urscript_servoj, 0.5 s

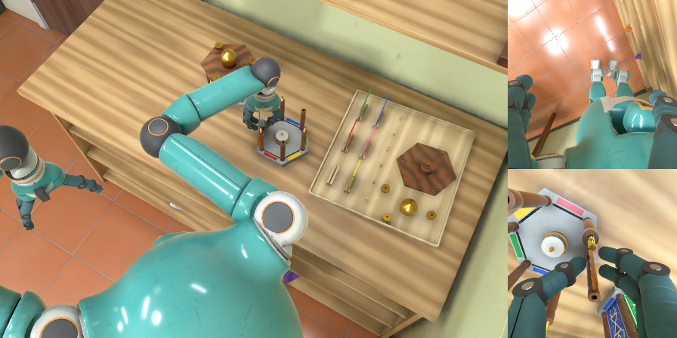R joints 119 -6 111 116 92 90 33, 422 -376 111, 4 5 -100, 48 88 7, 14, tips 0 -16 145, 12 15 147, -12 15 147. L joints 131 72 -58 121 -47 106 -1, 300 146 377, 0 0 -100, 0 -100 0, 126, tips 0 75 145, 12 -74 147, -12 -74 147. Torso joints 437. Base. Camera -225 -51 1257, 41 -19 -89, -47 -88 -3
servoj([2.0744, -0.1081, 1.9349, 2.0225, 1.6084, 1.5700, 0.5819]) # right
rq_move(227) # right
set_thumb([0.000, -0.016, 0.145]) # right
set_index([0.012, 0.015, 0.147]) # right
set_middle([-0.012, 0.015, 0.147]) # right
servoj([2.2789, 1.2489, -1.0129, 2.1055, -0.8167, 1.8506, -0.0199]) # left
rq_move(0) # left
set_thumb([0.000, 0.075, 0.145]) # left
set_index([0.012, -0.074, 0.147]) # left
set_middle([-0.012, -0.074, 0.147]) # left
set_torso([0.437])
set_base([0.000, 0.000, 0.0000])

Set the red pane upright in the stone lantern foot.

servoj([2.1388, -0.0608, 1.8487, 2.0131, 1.4893, 1.6321, 0.5989]) # right
rq_move(226) # right
